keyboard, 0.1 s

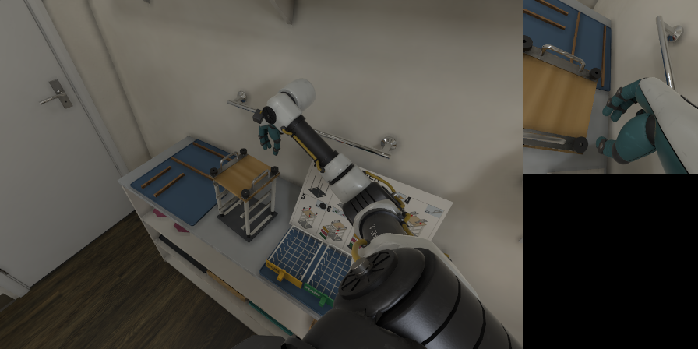R 29 470 624, 7 100 -7, -54 10 84, 30, tips 15 25 124, 23 69 125, 7 69 125, -10 40 66, -21 39 59. Base. Head -43 43. Camera 786, 0 68 73, 100 0 0

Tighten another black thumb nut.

> r2 w2 q4
